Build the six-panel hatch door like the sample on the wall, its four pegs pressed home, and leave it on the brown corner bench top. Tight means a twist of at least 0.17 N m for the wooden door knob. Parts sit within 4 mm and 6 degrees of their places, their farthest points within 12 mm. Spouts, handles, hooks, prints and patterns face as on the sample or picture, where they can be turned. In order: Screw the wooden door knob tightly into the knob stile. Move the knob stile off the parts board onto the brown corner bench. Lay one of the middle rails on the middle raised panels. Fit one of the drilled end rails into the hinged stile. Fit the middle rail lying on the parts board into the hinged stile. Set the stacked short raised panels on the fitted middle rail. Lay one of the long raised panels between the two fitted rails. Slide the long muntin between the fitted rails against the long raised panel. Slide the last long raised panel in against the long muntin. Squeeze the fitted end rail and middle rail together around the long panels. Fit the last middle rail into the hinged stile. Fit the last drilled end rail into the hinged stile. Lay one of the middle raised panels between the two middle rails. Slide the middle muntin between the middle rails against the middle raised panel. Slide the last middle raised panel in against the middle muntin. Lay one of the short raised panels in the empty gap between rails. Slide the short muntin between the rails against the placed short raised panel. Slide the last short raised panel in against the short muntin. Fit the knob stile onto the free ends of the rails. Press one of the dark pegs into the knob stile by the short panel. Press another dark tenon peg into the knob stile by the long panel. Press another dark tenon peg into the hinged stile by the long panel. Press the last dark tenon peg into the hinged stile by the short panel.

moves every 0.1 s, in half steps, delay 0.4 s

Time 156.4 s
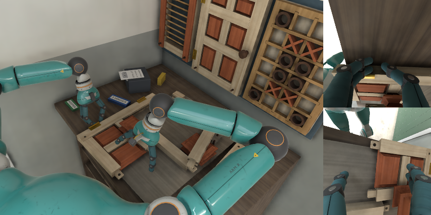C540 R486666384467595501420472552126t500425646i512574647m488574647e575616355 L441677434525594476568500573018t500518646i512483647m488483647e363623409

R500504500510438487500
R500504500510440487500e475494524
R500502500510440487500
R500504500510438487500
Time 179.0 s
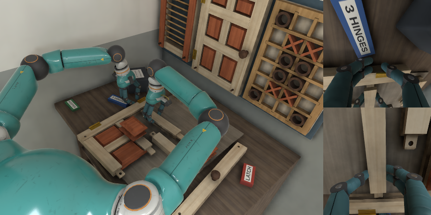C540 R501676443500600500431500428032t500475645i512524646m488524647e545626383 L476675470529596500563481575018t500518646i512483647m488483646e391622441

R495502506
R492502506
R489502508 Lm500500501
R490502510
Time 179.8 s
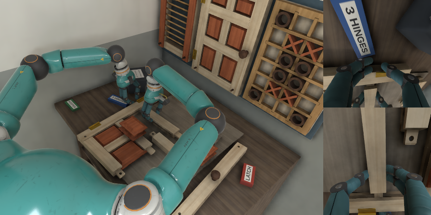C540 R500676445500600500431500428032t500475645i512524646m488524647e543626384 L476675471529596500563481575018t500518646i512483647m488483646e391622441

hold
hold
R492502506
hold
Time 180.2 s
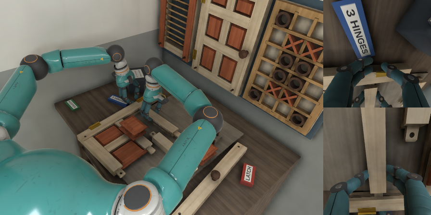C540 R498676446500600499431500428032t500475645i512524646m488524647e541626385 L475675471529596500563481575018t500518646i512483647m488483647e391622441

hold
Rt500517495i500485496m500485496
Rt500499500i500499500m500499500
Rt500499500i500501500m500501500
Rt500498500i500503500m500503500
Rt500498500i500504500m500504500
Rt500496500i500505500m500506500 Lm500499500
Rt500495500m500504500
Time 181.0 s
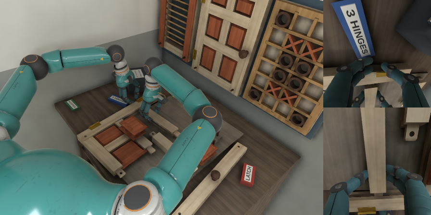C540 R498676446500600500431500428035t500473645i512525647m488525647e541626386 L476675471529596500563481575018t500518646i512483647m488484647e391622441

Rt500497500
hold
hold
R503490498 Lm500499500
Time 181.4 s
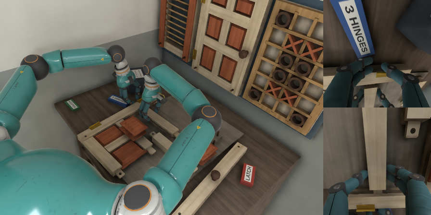C540 R497676447500600500431500428042t500470645i512529647m488530647e541627386 L476675470529596500563481575018t500518646i512483647m488484647e391622441

R506470495
R527462482498500497500 Lm500499500
R554470462494500495500e536478468
R578484447491500492500e547480460
R586492441489500488500
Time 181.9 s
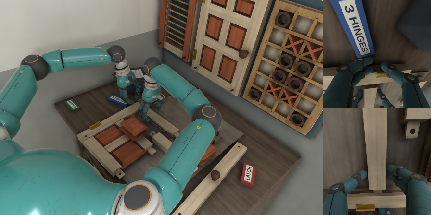C540 R498676446500600500431500428046t500468645i512531647m488531647e541626386 L476675470529596500563481575018t500518646i512483647m488483647e391622441

R586500441487498490500e546484451 Lm500501500e500500500
R584502442487498490500e540474450
R582508443489500488500
R579518446490500490500
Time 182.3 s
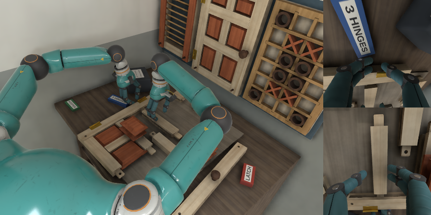C540 R509669439504600497431501428046t500468645i512531647m488531647e548622379 L476675470529596500563481575018t500518646i512483647m488482647e391622441

R562524459492500493500
R532528479
R510528493
R502524499
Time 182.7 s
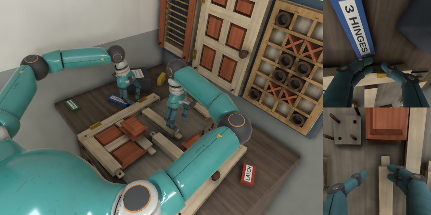C540 R527670426513599488432500427046t500468645i512531647m488531647e558618368 L476675470529596500563481575018t500518646i512483647m488483647e391622441

R500516500
hold
hold
hold
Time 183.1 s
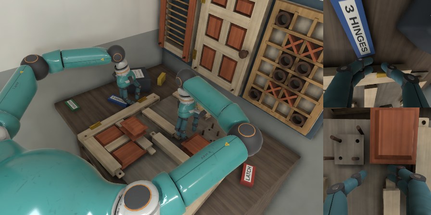C540 R536676420515598485432500427046t500468645i512531647m488531647e562621362 L476675470529596500563481575018t500518646i512483647m488483647e391622441

hold
R498500504
R496500505
R492500506m500501499 L503500498
R490500507503500500500 L506500495
R490500510 L511500492499500498500m500499500
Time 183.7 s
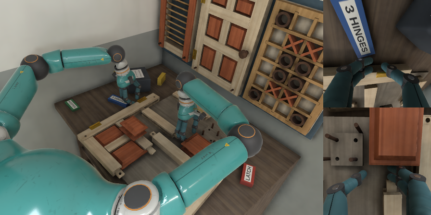C540 R536677420515598485432500427046t500468645i512531647m488531647e563622362 L476675470529596500563481575018t500518646i512483647m488483647e391622441

R488500511504502502500 L513498488m500499500
R485500514 L516498485498502497500
R487500512m500499500 L516498485m500498501
R488498514m500498500 L515498486
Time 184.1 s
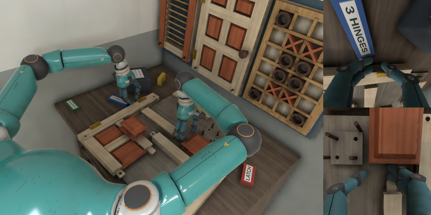C540 R536678420516598485432500427046t500468645i512531647m488531646e562622363 L476675470529596500563481575018t500518646i512483647m488483646e391622441

R488498514503504500500 L512498489498500497500
R488500514 Lm500497502
R490500513m500497500 Lm500496502
R488500514
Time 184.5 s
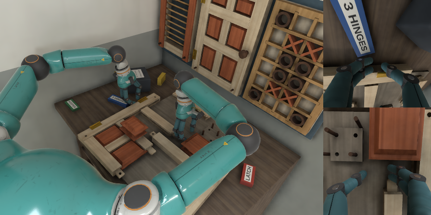C540 R534678422515598486432500426047t500468645i512531647m488533646e562622364 L477675470529596500563481575017t500518646i512483647m488485646e392622441

R486500515
R485500516m500496500
R485500516504504502500 Lm500495502
R484500515 L516498485
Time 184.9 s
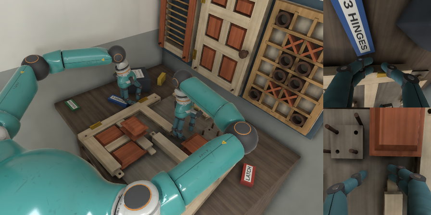C540 R534678423515598486432500427047t500468645i512531647m488533646e561622365 L477675469530595500563481575017t500518646i512483647m488485646e392622441

R484500515
R484500515 L521500482m500494502
R482500516505506504500e494494509 L522500479496502495500
R480500517e493494510 L522498479
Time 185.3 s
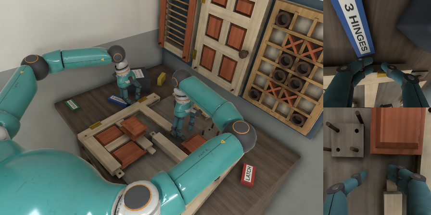C540 R533678424516598486432500426046t500468645i512531647m488532647e560623367 L477675470529596500563481575017t500518646i512483647m488485646e392622441

R479500518507506502500e493498508 L523498478
R479500518e491500512 L526498475m500493502
R478500521 L528498474495502494500
R477500522
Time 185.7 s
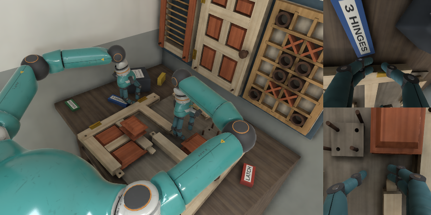C540 R533678424515598486432500426046t500468645i512531647m488531647e560622367 L477675470529596500563481575017t500518646i512483647m488484646e392622441

R500500500500500500500 L500500500500500500500
Lm500492502
L502502499
Rm500499500 Lm500497501
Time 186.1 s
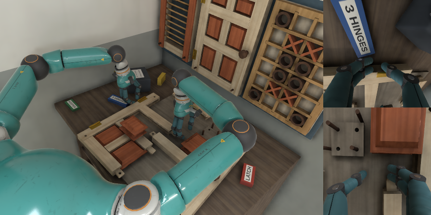C540 R533677424516598486433500426046t500468645i512531647m488531647e560622367 L477675470529596500563481575017t500518646i512483647m488484646e392622441

R500500503m500500499 Lm500498501
hold
Lm500499500
R502500499m500501500 L498502501m500499500
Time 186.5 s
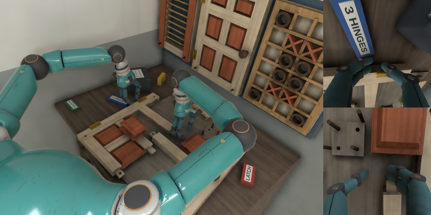C540 R533678424516598486434500425045t500468645i512531647m488530647e560622367 L476674470529596501564480575020t500518646i512483647m488480647e391622441

R505496496 L496500505m500501500
R504478495 L498484507
R502458496500502500500 L502466509m500502500
R495452494500514500500e495468494 L519462526503500498500m500503499
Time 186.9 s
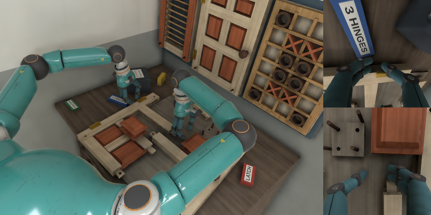C540 R533678424516598486433500426046t500468645i512531647m488530646e560622367 L476674470529596500563481575020t500518646i512483647m488480647e391622441

R493456490501530502500e494462492 L542472549507498492500
R493470490502546503500e497472492 L554484562508498491500
R493488490504560502500 L555496564508498491500
R492496489504566502500 L544500552508498494500
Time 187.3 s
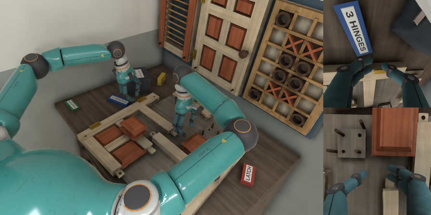C540 R533671423515598486431500427046t500468645i512531647m488531646e560620366 L477670472529596501563480575019t500518646i512483647m488481647e392620440

R489500486504568502500 L529502536506500495500
R488500484504568499500 L516500518
R486500485504568499500e510492480 L505500506
R488500487504568499500e510490477
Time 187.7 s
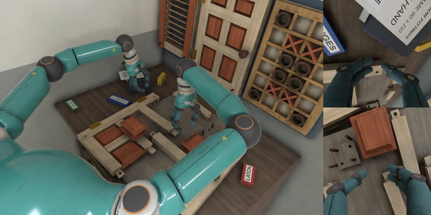C540 R531666421508598484409500458046t500468645i512531647m488531646e560614364 L488667485535593506561472574018t500518646i512483647m488483647e406621439

R488500487504566499500e510492477
R486502485504566499500e512496476
R488500484504568499500e511492474
R488500484503568498500
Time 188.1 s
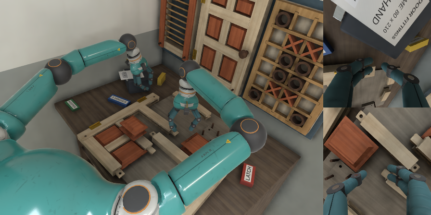C540 R528666418499599485400501509046t500468645i512531647m488531646e562614360 L491667489537593508561470574018t500518646i512483647m488483647e413623437

R486500485503568498500
R486500485505568496500
R488500484502568496500
R486500485502568496500
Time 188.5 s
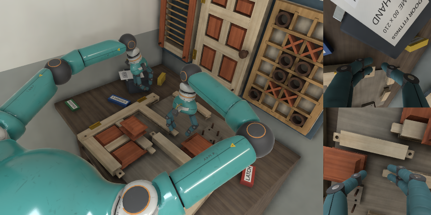C540 R526666415494599490418500557046t500468645i512531647m488531646e564612355 L491667489537593508561470574018t500518646i512483647m488483647e413623437

R485500486502568496500
R486500485501568494500
R488500484501568494500
R486500485499568496500
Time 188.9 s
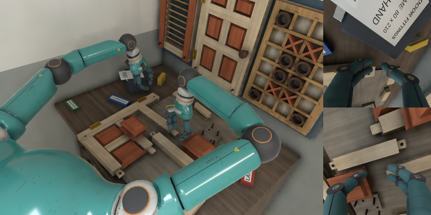C540 R523666411493600496457500590046t500468645i512531647m488531646e566611350 L491667489537593508561470574018t500518646i512483647m488483647e413623437

R488500487499568496500
R486500488499566496500e496486498
R489500488499566496500e494484499
R491500492498566497500e494488502
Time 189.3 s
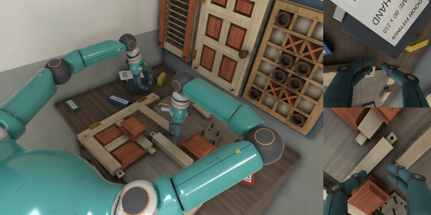C540 R520666408496600500507500600046t500468645i512531647m488531646e566609348 L491667489537593508561470574018t500518646i512483647m488483647e413623437

R492502493498562497500e495492504
R492508493499542498500e497496502
R491516492
R494514492
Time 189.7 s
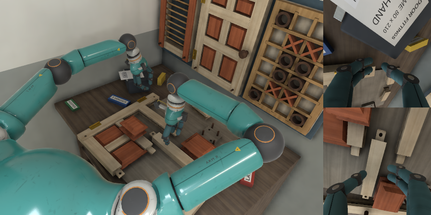C540 R517666405499600501555500584046t500468645i512531647m488531646e566607347 L491667489537593508561470574018t500518646i512483647m488483647e413623437

R498504497500500500500
R500500500
hold
hold
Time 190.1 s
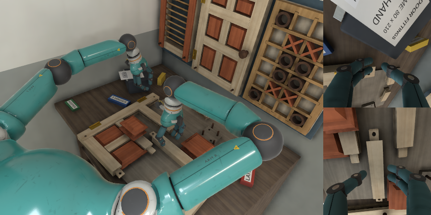C540 R515668404500600500574500568046t500468645i512531647m488531646e565606348 L491667489537593508561470574018t500518646i512483647m488483647e413623437

R503516500 L504516499
R504532499 L508532497
R504536499 L509536496500498500500
R502530499 L509526496
R499518498 L508516494
L506510495
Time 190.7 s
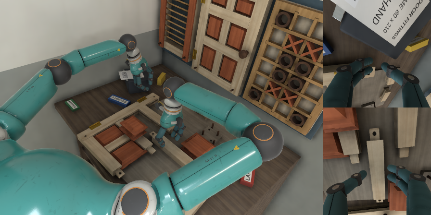C540 R515670404500600500574500568046t500468645i512531647m488531646e565606348 L491668489537593508560469574018t500518646i512483647m488483647e413623437

L505504496
hold
hold
hold
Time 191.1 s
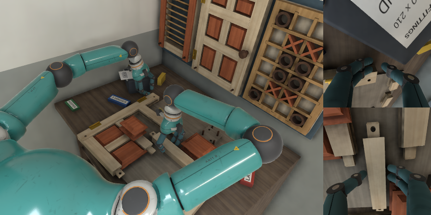C540 R516676403500600500574500568046t500468645i512531647m488531646e566609348 L493674488537593509560469574018t500518646i512483647m488483647e413626437

Rt500505500i500495500m500496500
hold
Ri500495500
Rt500505500i500495500m500496500
Ri500495500m500496500 Lm500499501
